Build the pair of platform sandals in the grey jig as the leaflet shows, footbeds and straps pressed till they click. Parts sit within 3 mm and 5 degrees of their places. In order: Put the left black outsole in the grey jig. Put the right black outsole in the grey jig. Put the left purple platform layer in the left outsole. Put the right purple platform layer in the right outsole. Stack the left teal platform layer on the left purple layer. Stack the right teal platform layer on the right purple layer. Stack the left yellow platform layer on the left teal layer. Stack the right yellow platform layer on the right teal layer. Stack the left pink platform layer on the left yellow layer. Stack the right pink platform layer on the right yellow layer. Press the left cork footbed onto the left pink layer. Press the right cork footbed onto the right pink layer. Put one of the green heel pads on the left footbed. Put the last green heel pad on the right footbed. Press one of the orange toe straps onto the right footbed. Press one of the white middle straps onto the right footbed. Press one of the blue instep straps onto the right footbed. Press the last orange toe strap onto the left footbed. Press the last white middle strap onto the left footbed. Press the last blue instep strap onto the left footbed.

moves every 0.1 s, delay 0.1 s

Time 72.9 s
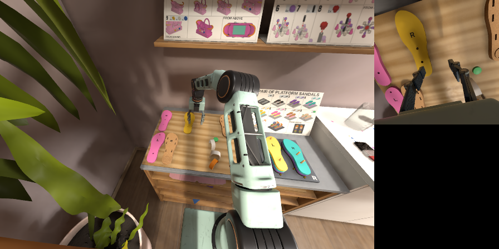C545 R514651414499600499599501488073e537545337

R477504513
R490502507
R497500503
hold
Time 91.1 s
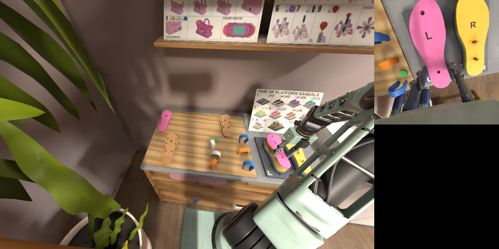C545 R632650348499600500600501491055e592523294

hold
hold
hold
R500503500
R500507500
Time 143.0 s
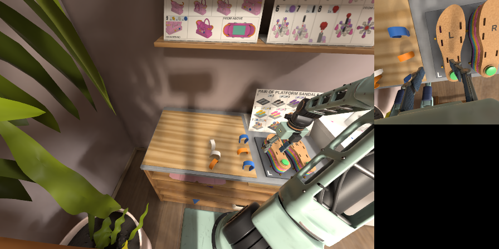C545 R616642351500600501600500500078e587516289

R452508519501496500500
R455510518500496501500
R459509517500497501500
R469507513
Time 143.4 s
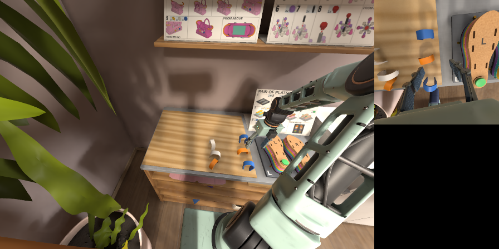C545 R596645359500600502600500506078e580515296

R480504508501499500500
R491502503
R497501501
hold
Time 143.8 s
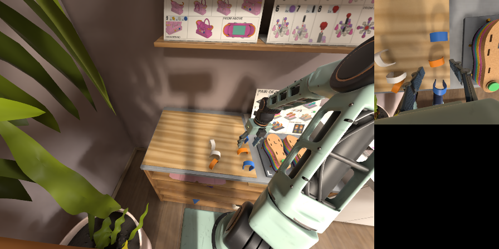C545 R588647362500600502600500507078e576515299

hold
R500510499
R500521499500499500500
R499530499
R499532499
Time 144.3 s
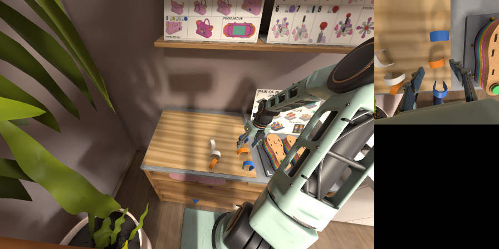C545 R588651362499600502600500508078e578517301

R500527499
R500518500500500500500
R500508500
hold
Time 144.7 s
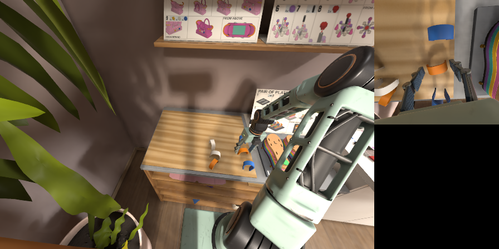C545 R588663362499600502600501508078e580523307

R500500500
R500500500500500500460
R500500500500500500460
R500500500500500500460
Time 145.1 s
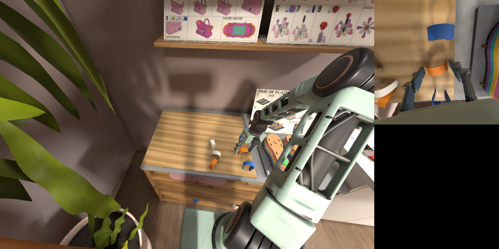C545 R588663362499600502600501508072e580523308

R500500500500500500460
R500500500500500500490
R500500500500500500490
R500498500500500500490
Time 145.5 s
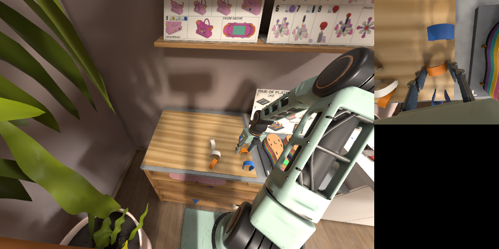C545 R588663362499600502600501508061e580523308

R502490500
R507481501
R519474502500501500500
R532469504500503500500e510494482
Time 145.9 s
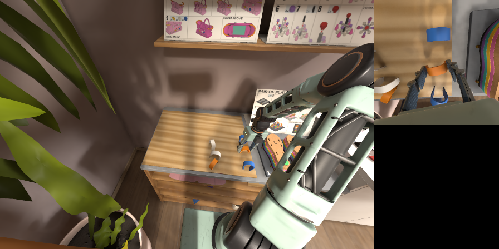C545 R590658362499600502600500508060e580521305

R539468505500503500500
R543469504500503500500
R545473505500503500500
R548478505500503500500
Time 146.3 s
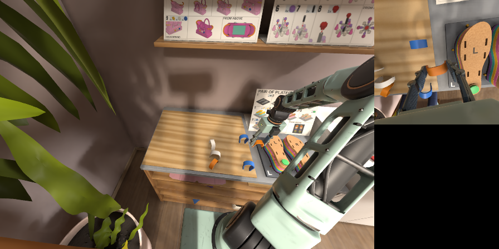C545 R607644364499600503600500503060e584519298

R550488506500503500500
R552495506500504500500
R552500506500504500500
R554501506500504499500
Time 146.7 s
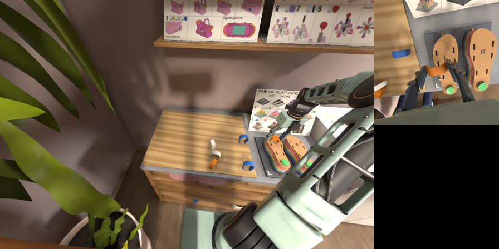C545 R629639367498600502600502498060e592525298

R553501506500504499500
R552501507500503499500
R551502507501503499500
R548504506501503499500
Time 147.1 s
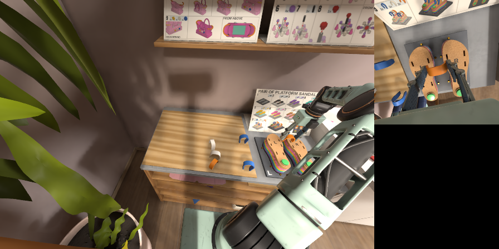C545 R652640370498600502600502493060e602538302

R536505504500503499500
R523504503
R512502503
hold
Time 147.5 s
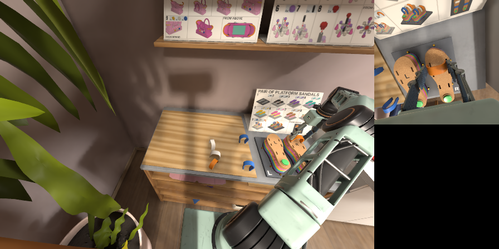C545 R666641371498600502599502489059e608554307

hold
hold
hold
R500503500
